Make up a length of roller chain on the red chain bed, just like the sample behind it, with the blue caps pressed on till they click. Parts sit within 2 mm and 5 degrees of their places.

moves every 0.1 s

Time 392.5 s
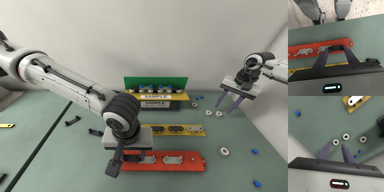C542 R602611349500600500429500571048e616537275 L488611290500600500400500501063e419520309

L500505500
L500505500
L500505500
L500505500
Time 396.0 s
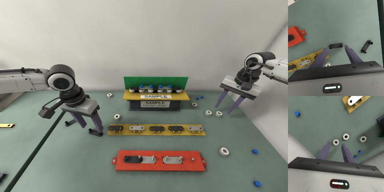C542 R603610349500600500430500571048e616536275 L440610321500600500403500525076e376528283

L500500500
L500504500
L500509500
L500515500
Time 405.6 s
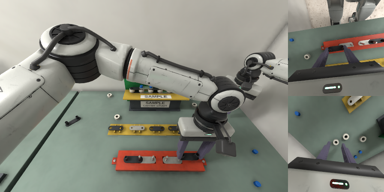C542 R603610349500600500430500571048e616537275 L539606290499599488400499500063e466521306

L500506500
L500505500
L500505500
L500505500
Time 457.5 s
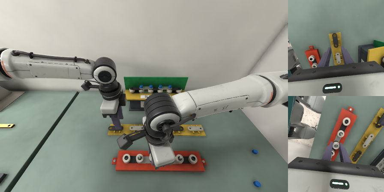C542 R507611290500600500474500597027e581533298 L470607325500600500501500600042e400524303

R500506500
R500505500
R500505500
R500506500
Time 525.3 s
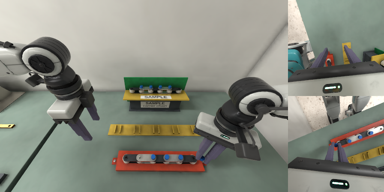C542 R545604288495599489413501550015e619529271 L451590308500600500500500600070e379523285

R431500509e444493554
R431500507e441494546
R431501504e440496538
R434501503
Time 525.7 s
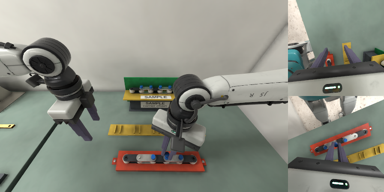C542 R515604291495599489413501550015e592527292 L451590308500600500500500600070e379523285

R444503501
R455506500
R471506500
R485504500
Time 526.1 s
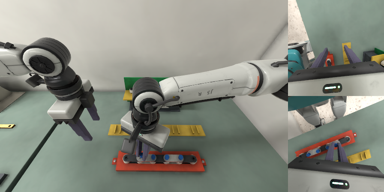C542 R495606290495599489413501550015e573528300 L451590308500600500500500600070e379523285

R495502501
R499501501
hold
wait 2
R500501500
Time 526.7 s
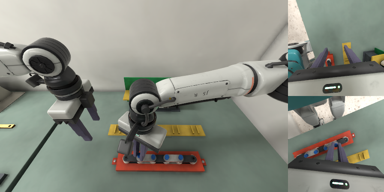C542 R494606291494599490413500550015e572529300 L451590308500600500500500600070e379523285

R500502500
R500504500
R500506500
R500506500
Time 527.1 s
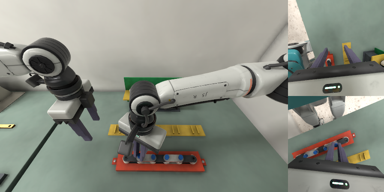C542 R494608291494599490413500550015e572529300 L451590308500600500500500600070e379523285

R500505500
R500505500
R500506500
R500506500
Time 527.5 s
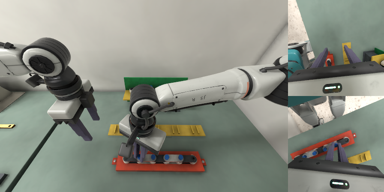C542 R494610291494599490413500550015e572531300 L451590308500600500500500600070e379523285

R500507500
hold
hold
R500503500500501500511
R500501500
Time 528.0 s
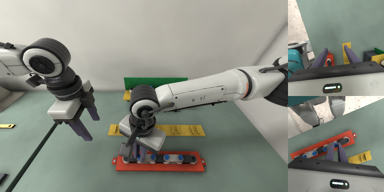C542 R494610291494599490414500550015e572531300 L451590308500600500500500600070e379523285

R500500500500500500500
hold
hold
R500500500
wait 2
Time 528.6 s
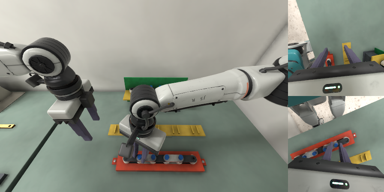C542 R494610291494599490414500550026e572531300 L451590308500600500500500600070e379523285

R500494500
R501485500500500500540
R506472501500500500540
R513463503500500499540
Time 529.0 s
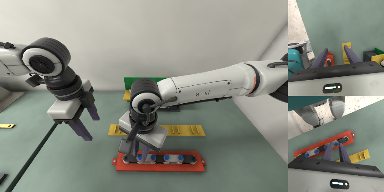C542 R495604291494599490414500551026e574528299 L451590308500600500500500600070e379523285

R526463506501500499540
R540470508502500499540
R552482511502500499528e548490479
R560492512501500498500e553497474
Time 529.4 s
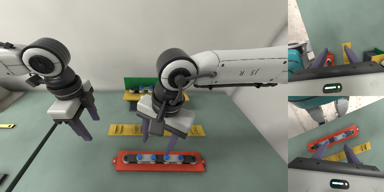C542 R511591294495600492414499551070e590521293 L451590308500600500500500600070e379523285

R564498513502500498500e553503469
R565500513502500498500e550506465
R565501513502500498500e546508462
R565501514502500498500e541509460
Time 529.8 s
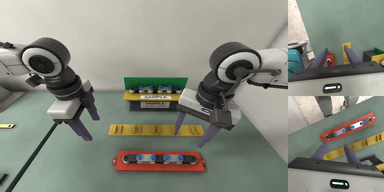C542 R539590300496600496414499551070e612523277 L451590308500600500500500600070e379523285

R565501513502500497500e535510460
R564501513502500497500e529510461
R557501512502500497500e522508466
R547501510e515507474
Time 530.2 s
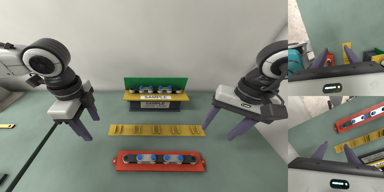C542 R566590305498600499414499551070e626528260 L451590308500600500500500600070e379523285

R533501507501500498500e509505483
R520501505e505501490
R509500503
hold
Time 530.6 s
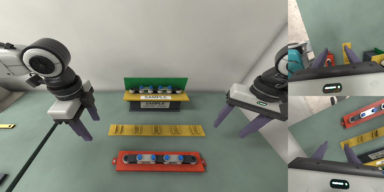C542 R576590308500600499414500551070e628529255 L451590308500600500500500600070e379523285

hold
hold
hold
hold
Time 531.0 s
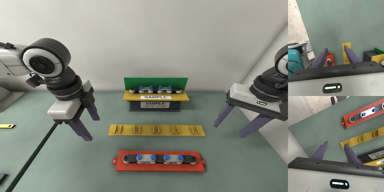C542 R576590308500600500414500551070e628529255 L451590308500600500500500600070e379523285

hold
hold
hold
hold
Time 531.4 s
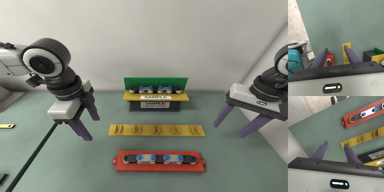C542 R576590308500600500414500551070e628529255 L451590308500600500500500600070e379523285

done
